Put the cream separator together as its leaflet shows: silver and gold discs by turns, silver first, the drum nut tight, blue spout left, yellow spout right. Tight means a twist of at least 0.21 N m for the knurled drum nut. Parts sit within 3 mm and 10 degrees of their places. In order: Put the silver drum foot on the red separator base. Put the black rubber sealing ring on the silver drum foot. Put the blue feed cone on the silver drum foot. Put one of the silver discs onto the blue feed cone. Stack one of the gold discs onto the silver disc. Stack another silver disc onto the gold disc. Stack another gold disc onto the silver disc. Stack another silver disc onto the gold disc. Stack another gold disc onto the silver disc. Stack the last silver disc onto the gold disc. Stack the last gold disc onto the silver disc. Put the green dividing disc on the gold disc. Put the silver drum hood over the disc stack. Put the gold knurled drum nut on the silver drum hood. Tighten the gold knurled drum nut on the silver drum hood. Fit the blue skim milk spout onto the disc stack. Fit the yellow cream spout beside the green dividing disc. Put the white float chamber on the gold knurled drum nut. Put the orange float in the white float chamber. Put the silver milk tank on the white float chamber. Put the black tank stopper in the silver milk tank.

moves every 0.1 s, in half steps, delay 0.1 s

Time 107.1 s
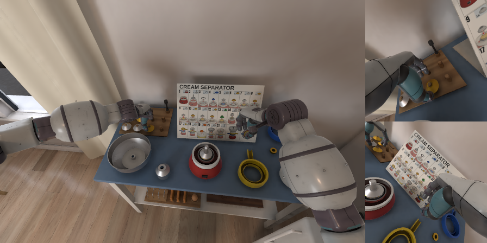C550 R553656365500600500476500597027t521535653i534582654m509581654e583633234 L437687407500600501492501400060t521483653i534403654m509402655e344598315

L500540500
L500536500e510514498
L500528500e508508499
L500514500
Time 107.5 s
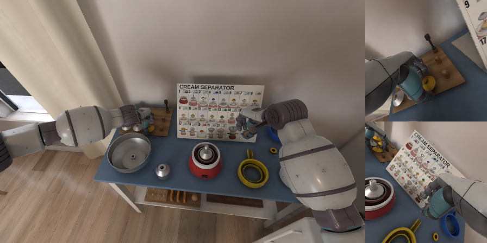C550 R553656365500600500476500597027t521535653i534582654m509581654e583633234 L436695406500600501492501400060t521483653i534403654m509402655e346601314

L500506500
hold
hold
hold
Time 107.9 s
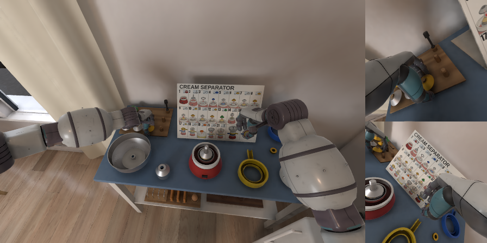C550 R553656365500600500476500597027t521535653i534582654m509581654e583633234 L437696406500600501492501400060t521483653i534403654m509402655e347602314

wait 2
Lt500496500i500503500m501504499
Lt500495500i500505500m501506499
Lt500495500m500505500
Lt500496500i500505500m500504500
Lt500499500i499500500m499500500
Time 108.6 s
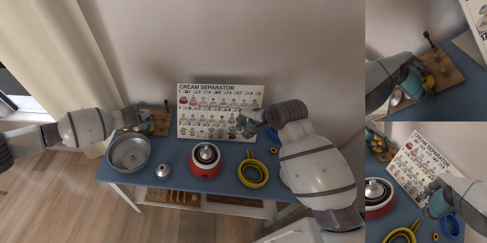C550 R553656365500600500476500597027t521535653i534582654m509581654e583633234 L436696407500600501492501400051t521479653i534407654m509407654e347602314

Lt500498500i499500500
L500490500
L500476500t500496500i500502500m501502500
L507460495t500497500
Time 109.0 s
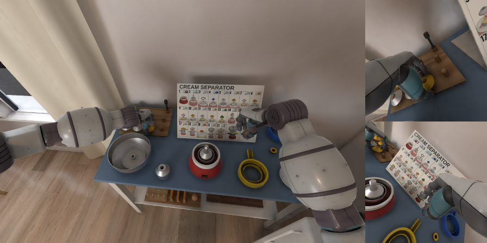C550 R553656365500600500476500597027t521535653i534582654m509581654e583633234 L436694407500600501492501400051t521478653i533407655m509407654e346601314

L520452483m500503500
L540450469i500502500e502480510
L562458453t500497500e515486513
L578466441e528494514
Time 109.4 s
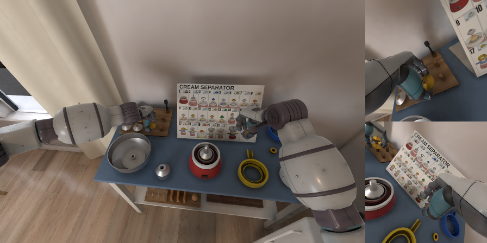C550 R553656365500600500475500597027t521535653i534582654m509581654e583633234 L445684401501600502492502400051t521478653i533408655m509408655e346597316

L582470436e534500513
L582466439e539498513
L582468439e543498514
L581466438e546498514
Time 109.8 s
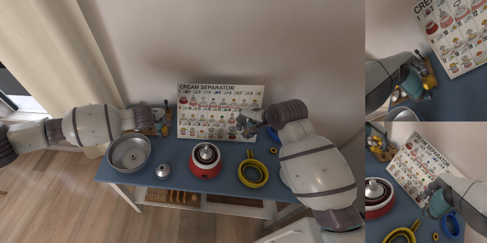C550 R553656365500600500476500597027t521535653i534582654m509581654e583633234 L462677387501600502492502400051t521478654i533408655m509408655e354597319

L581468438499502502500e549500514
L582466439e552500513
L581468438e558498513
L581468438e560498513
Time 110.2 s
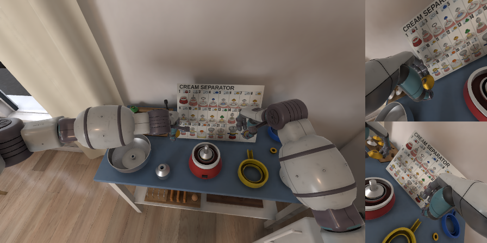C550 R553656365500600500476500597027t521535653i534582654m509581654e583633234 L478670376500600501491502400051t521478654i533408655m509408655e362597321

L581466438e565498511
L582468436e567500508
L581466438500502500500e571496506
L579468439e571496504
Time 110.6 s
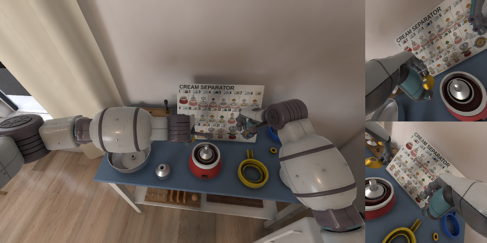C550 R553656365500600500476500597027t521535653i534582654m509581654e583633234 L498662361500600502491502400050t521478654i533408655m509408655e379597324

L575470441e572498502
L562484453e561502500
L540504469e539518492
L519514485e519528487
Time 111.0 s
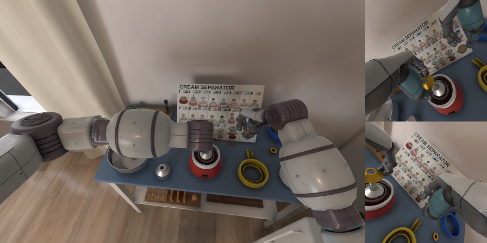C550 R553656365500600500476500597027t521535653i534582654m509581654e583633234 L510658352500600502490502400050t521478654i533408655m509408655e390597324

L505508497t499496499e507520492
L500502500
hold
hold
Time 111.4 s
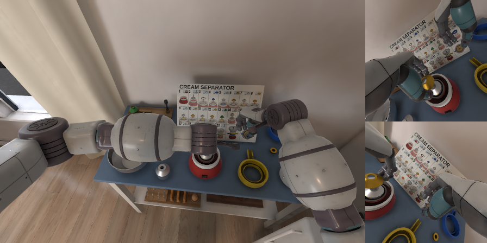C550 R553656365500600500475500597027t521535653i534582654m509581654e583633234 L511660351500600502490502400050t521478653i533408655m509408655e393601323

hold
hold
hold
L502500501e501508496
L503504503e504518490
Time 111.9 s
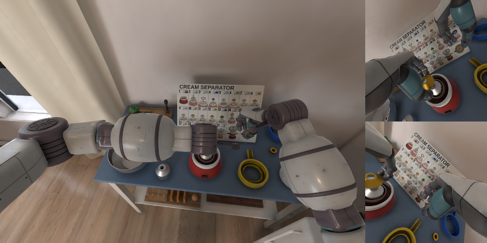C550 R553656365500600500476500597027t521535653i534582654m509581654e583633234 L512660351500600502490502400050t521478653i533408655m509408655e393601323

L502514501502500501500e503528487
L500526500e502534486
L500536500
L499538502
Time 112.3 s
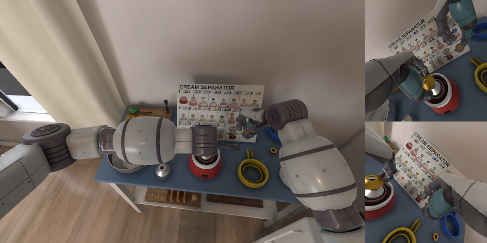C550 R553656365500600500476500597027t521535653i534582654m509581654e583633234 L512664351500600502490502400050t521478653i533408655m509408655e393608320

L499540502
L500542500e500536482
L501538498e500542476
L500530500e500536479
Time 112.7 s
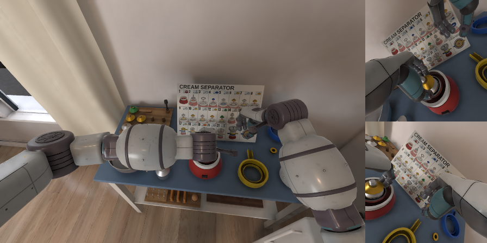C550 R553656365500600500476500597027t521535653i534582654m509581654e583633234 L512673351499600502490502400050t521478653i533408655m509408655e394615316

L499516502e499518489
L498508499e500508494
hold
hold
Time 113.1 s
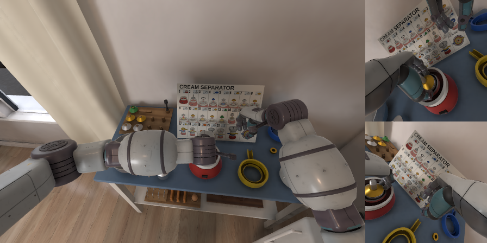C550 R553656365500600500476500597027t521535653i534582654m509581654e583633234 L512675351500600502490502400050t520478653i533408655m509408655e393617315

Lt501497500
Lt500499500i500501500m500501500
Lt500501500i500499500m500499500
hold
Lt500501500i500498500m500498500
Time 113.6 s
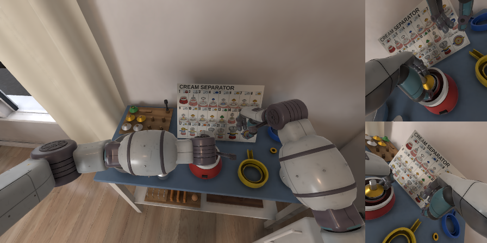C550 R553656365500600500476500597027t521535653i534582654m509581654e583633234 L512676351500600502490502400051t521479653i533408655m509408655e393617314

Lt500501500
Lt500503500i500497500m500496500
Lt500503500i500497500m500496500
Lt500502500m500496500
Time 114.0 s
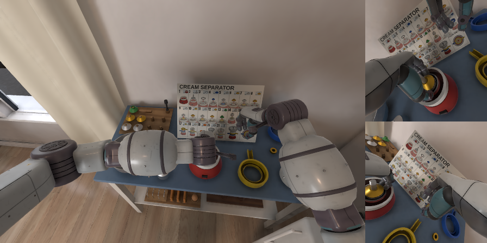C550 R553656365500600500476500597027t521535653i534582654m509581654e583633234 L512676351500600502490502400057t520481653i533405655m509404655e393617314

Lm500498500
Li500499500
Lt501500500
L500496500
L500484500
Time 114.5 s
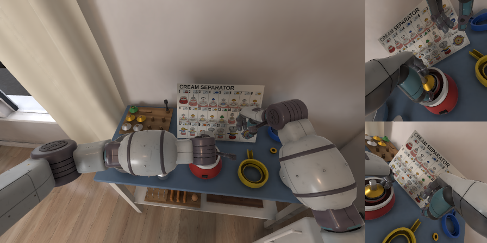C550 R553656365500600500476500597027t521535653i534582654m509581654e583633234 L512675351500600502490502400060t521482653i533403655m509402655e393617314

L499470502
L489460506500504500500
L476458516500508500500
L450476533500514500500e437474517
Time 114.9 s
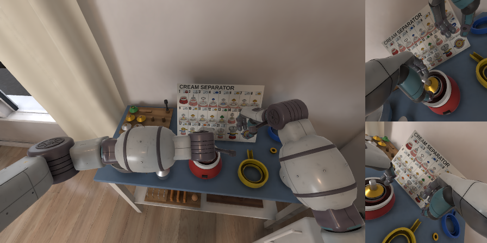C550 R553656365500600500475500597027t521535653i534582654m509581654e583633234 L509668353500600503487503401060t521482653i533403655m509402655e390614316

L427498548497522500500e410474515
L415508556497526500500e397478506
L412510559498526499500e397476500
L412510559498526499500e399474497
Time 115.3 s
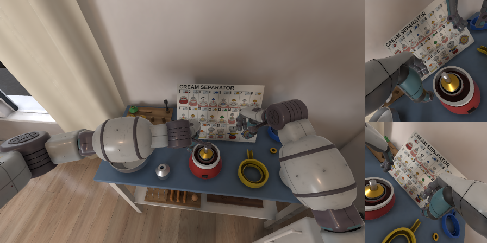C550 R553656365500600500475500597027t521535653i534582654m509581654e583633234 L492668363500600502470502405060t521482653i533403655m509402655e370608318

L412512556498526499500e403474493
L413510557501526498500e410472491
L412508559501526498500e417468489
L410512557498526499500e424468487
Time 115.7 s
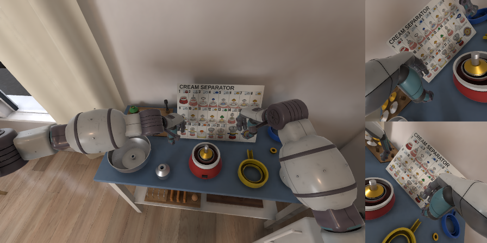C550 R553656365500600500476500597027t521535653i534582654m509581654e583633234 L474670375500600502452502412060t521482653i533403655m509402655e351602316

L412510559498526499500e431466488
L413510557498526499500e438466489
L413510557498526499500e446464492
L412510559498526499500
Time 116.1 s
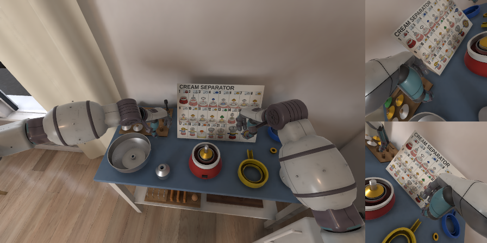C550 R553656365500600500475500597027t521535653i534582654m509581654e583633234 L455673386501600502436502424060t521482653i533403655m509402655e338594313

L410510557500526500500
L412510556500526500500
L413510557498526499500
L413512557498526499500
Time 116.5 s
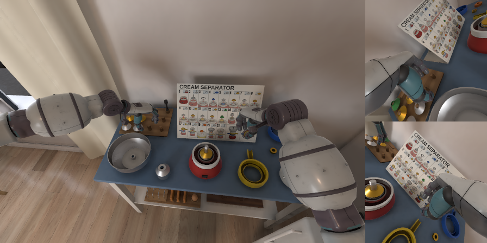C550 R553656365500600500476500597027t521535653i534582654m509581654e583633234 L436675398501600501422502438060t521482653i533403655m509402655e331589312

L416516554500524500500
L429530545500522500500
L449538535500518500500
L470542519
